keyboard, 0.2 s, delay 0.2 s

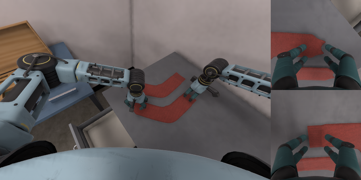R 328 544 300, 0 100 0, -79 0 -61, 45, tips 18 -31 131, 19 31 131, -19 31 131, -19 -31 131. L 3 544 242, 0 100 0, -97 0 25, 47, tips 19 31 131, 19 -32 131, -19 -31 131, -19 31 131. Base. Head 3 58. Camera 787, 0 85 52, 100 0 0

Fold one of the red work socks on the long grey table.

R> f10 L> d1 f11 x1
